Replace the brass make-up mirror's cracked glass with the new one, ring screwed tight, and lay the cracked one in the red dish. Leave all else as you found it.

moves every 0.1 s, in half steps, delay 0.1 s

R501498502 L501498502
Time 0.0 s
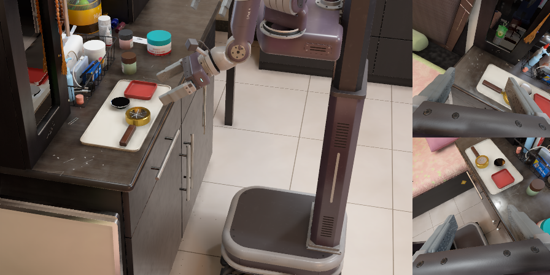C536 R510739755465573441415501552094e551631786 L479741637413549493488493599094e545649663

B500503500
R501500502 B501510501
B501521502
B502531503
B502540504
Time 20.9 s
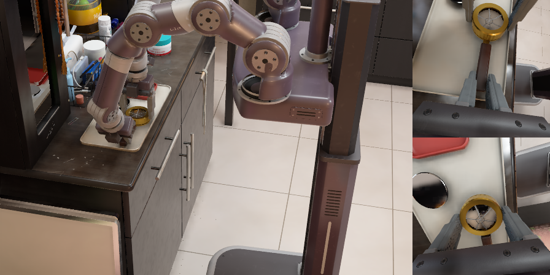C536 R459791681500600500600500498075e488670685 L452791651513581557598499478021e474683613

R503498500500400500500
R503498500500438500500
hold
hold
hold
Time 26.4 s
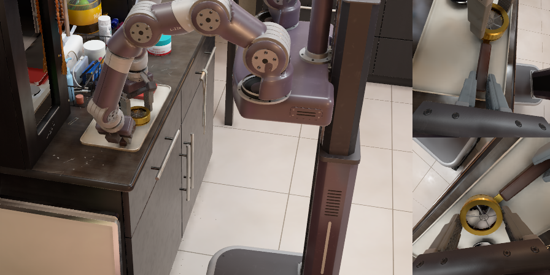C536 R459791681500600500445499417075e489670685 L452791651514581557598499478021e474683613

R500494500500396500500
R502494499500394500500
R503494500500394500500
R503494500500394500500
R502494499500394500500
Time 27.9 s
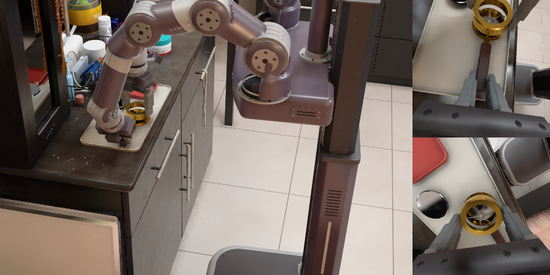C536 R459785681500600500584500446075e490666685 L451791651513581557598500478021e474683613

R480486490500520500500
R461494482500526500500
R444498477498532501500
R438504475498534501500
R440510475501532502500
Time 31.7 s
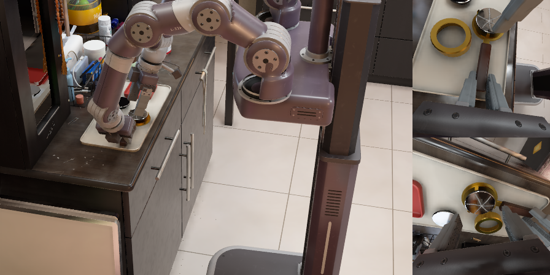C536 R457784681468594490529500404076e510669690 L451791651513581557598500478021e474683613

hold
hold
hold
R502510499500500500496
R503520498500498500500
R504522499
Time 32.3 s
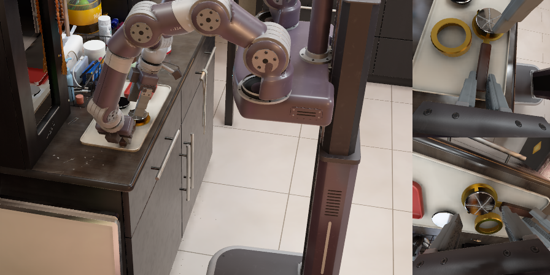C536 R457786681468594490529500404072e510672690 L451791651513581557598500478021e474683613

R503520500
R501514502
R503508500
R502504499
hold
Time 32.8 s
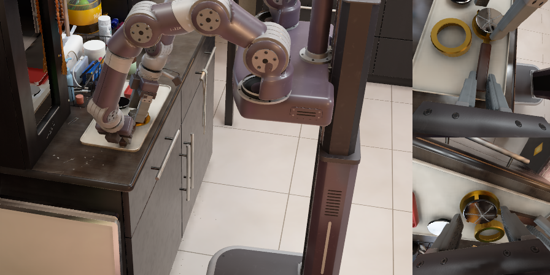C536 R457790681468594490530500404072e510676690 L451791651513581557598500478021e474683613

hold
R503498500500500500482
hold
hold
hold
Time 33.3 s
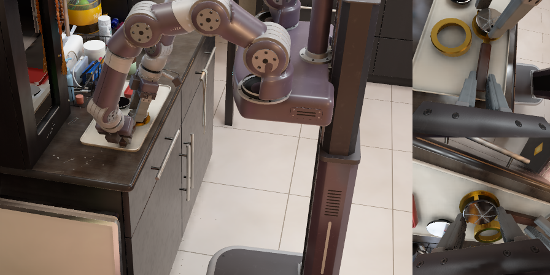C536 R457790681468594490530500404059e510676690 L451791651513581557598500478021e474683613

hold
R501498502500500500490
hold
hold
R503496500
R503492500
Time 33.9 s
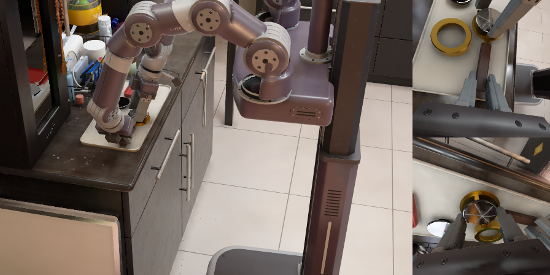C536 R457790681468594490530500404059e510675690 L451791651513581557598500478021e474683613

R502484499
R501478502
R504478515500496500500
R503478533500490500500
R502480562500486500500e509490541
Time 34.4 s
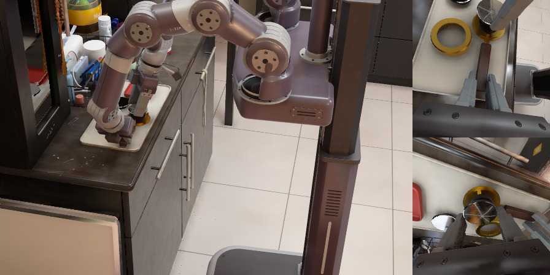C536 R457785684469594489533500406059e512672693 L451791651513581557598500478021e474683613

R502484587502484499500e502494554
R499490600500482500500e499498561
R501496603500482500500e492502565
R501500603502482499500
R501506596503482500500
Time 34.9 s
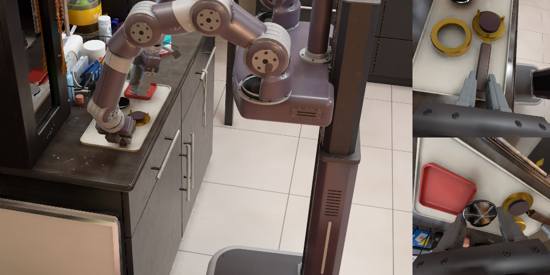C536 R456783710471594483549499413059e512672709 L451791651513581557598500478021e474683613

R502512572501486502500
R503512546501488502500
R503508520
hold
hold
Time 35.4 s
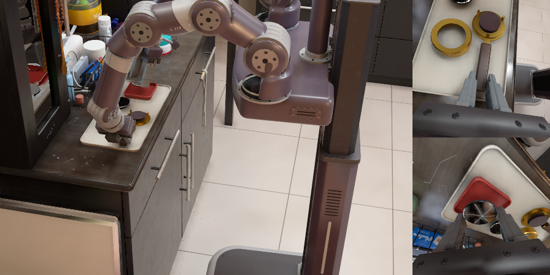C536 R457786721472594481556500417059e512676716 L451791651513581557598500478021e474683613

hold
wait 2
R502508496500504500500
R502518493500508500500
R502522496500506500500
R503520498
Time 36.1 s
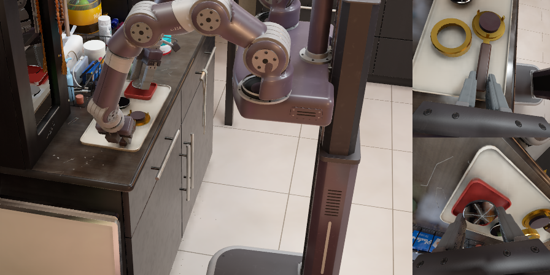C536 R457788721472594482553500415059e511678716 L451791651513581557598500478021e474683613

R503518498
R502514499
R502508499
R502504499
hold
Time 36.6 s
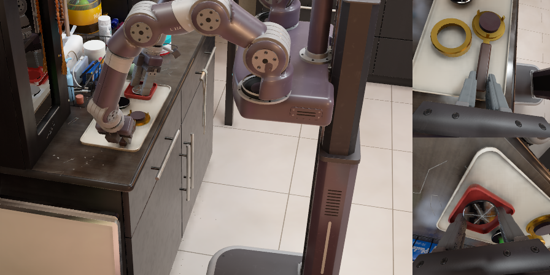C536 R457793720472594482553500415059e510681716 L451791651513581557598500478021e474683613

hold
R503500500500500500510
R503500500500500500504
hold
R502500499
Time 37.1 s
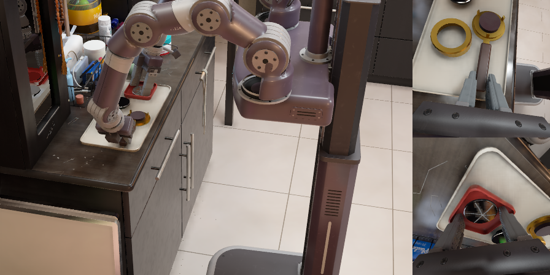C536 R457793720472594482553500415063e510681716 L451791651513581557598500478021e474683613

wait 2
R502496499
R502490499
R502480499
R502472499
R498470494500502500505
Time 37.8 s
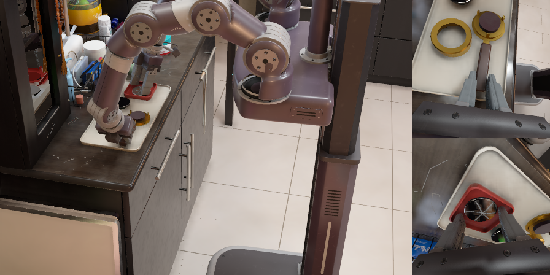C536 R457790720472594482553500415063e511678715 L451791651513581557598500478021e474683613

R489476483500506500500
R479484466498508501508
R464486447500510503500
R456488433500512503504
R454492427498512504500
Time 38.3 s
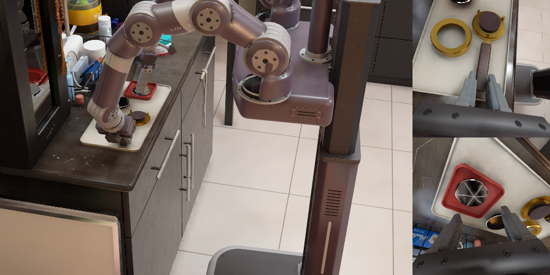C536 R450785711469594484547500412077e507675708 L451791651513581557598500478021e474683613

R461496439497510502500
R473498458497510502500
R484500477
R495500491
hold
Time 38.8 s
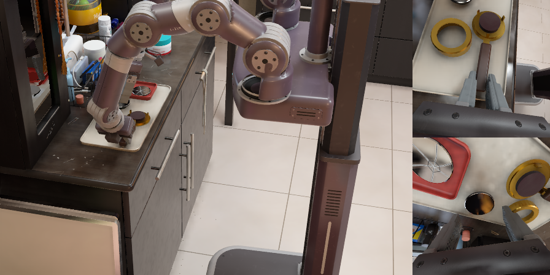C536 R442785699467593485539500408077e503676703 L451791651513581557598500478021e474683613

hold
hold
R501508502501502502495
R502518503
R504522502500502503500
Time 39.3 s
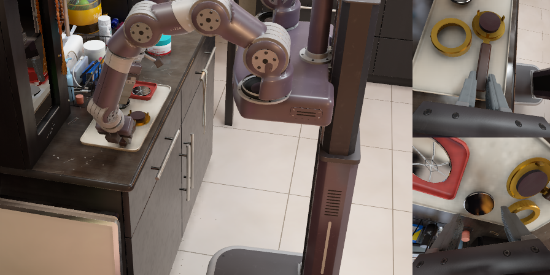C536 R442787700466593486539500408072e503678703 L451791651513581557598500478021e474683613

R503520500
R503514500
R504510499
hold
R502500499
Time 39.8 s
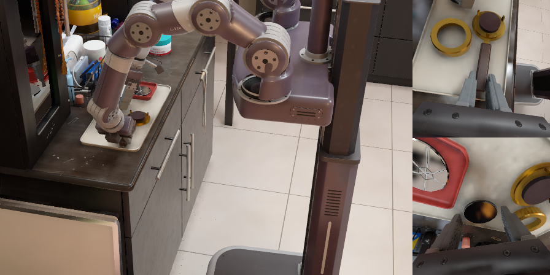C536 R442791700465593486538500408072e503682703 L451791651513581557598500478021e474683613

R500498500500500500482
hold
R503498500
hold
R503498500500500500492
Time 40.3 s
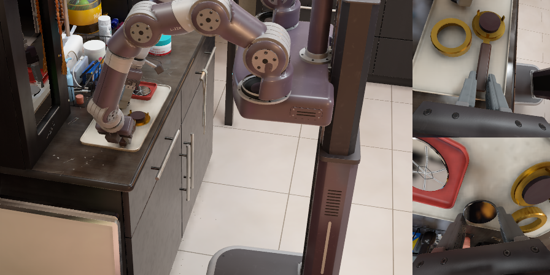C536 R442791700465593486538500408059e503682703 L451791651513581557598500478021e474683613

hold
hold
R502496499
R502490499
R503480500
R504474499
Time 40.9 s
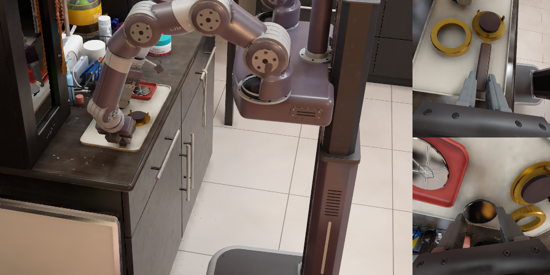C536 R442789700465593486538500408059e503680703 L451791651513581557598500478021e474683613

R513476490500502500500
R519478478500504500500
R533482462500506500500
R547486446500508500500
R552494437500508500500
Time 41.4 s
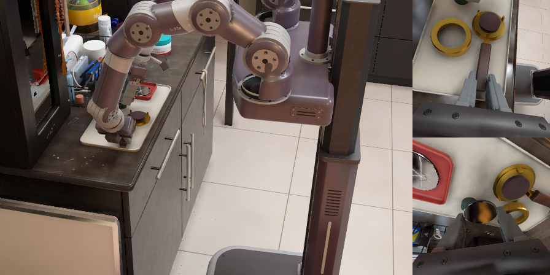C536 R449784692464593488534501406059e509673697 L451791651513581557598500478021e474683613

R552502440500508500500
R539508455500506500500
R525510473499504498500
R513508487
hold
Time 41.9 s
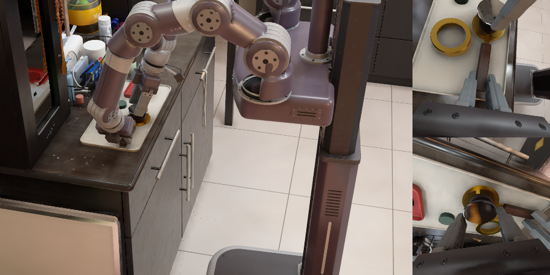C536 R457786681464593490529500404059e514673691 L451791651513581557598500478021e474683613

hold
hold
R500506500501500494500
R500514500503500488500
R502516499503500490500
R502512499502500496500
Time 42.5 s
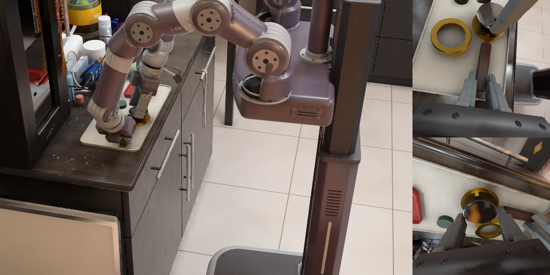C536 R457788681470595491529500404059e507672690 L451791651513581557598500478021e474683613

R503506500
hold
R502500499
hold
R499500498500500503500
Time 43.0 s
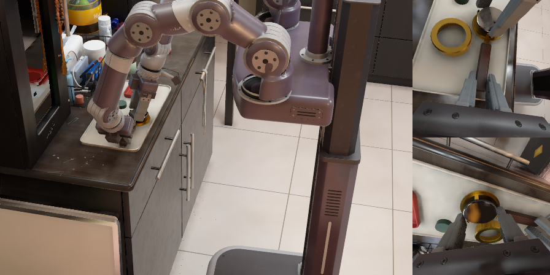C536 R457790681470595491529500404059e506673689 L451791651513581557598500478021e474683613

R497500500498500504500
R498500501499500506500
R501500502498500507500
R503500500498500507500
R504500499499500506500
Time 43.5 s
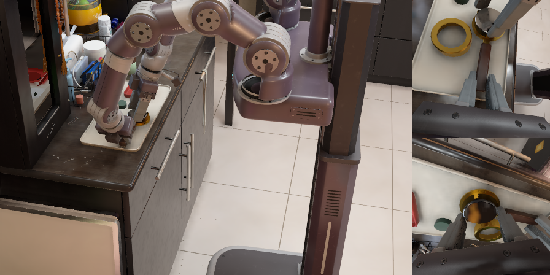C536 R456790681466593490529500404059e512676690 L451791651513581557598500478021e474683613

R503500500500500503500
R503500500
hold
hold
R503500500500500500510
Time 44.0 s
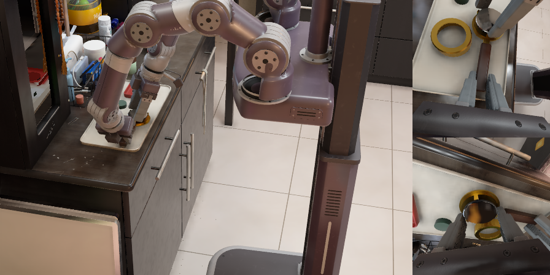C536 R457790681464593489529500404059e513677691 L451791651513581557598500478021e474683613

hold
hold
R500498500
hold
R503492500
R503486500
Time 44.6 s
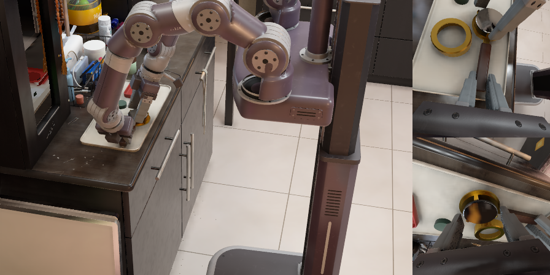C536 R457790681464593489529500404069e513677691 L451791651513581557598500478021e474683613

R501478502
R500476500500498500505
R499482498504492495500
R492488496508486491508
R483494491510482490500
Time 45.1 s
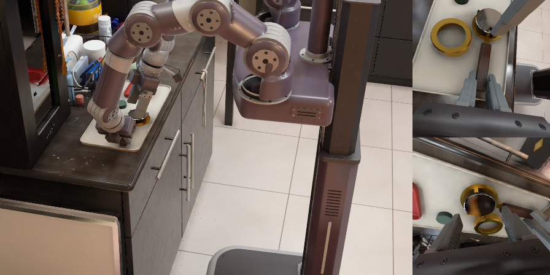C536 R456785680467594490533501405079e508670690 L452791651513581557598500478021e474683613

R476496488511480489505
R473494488510480487500
R473494488509480488500
R476496488507480490505
R475498487507478490500
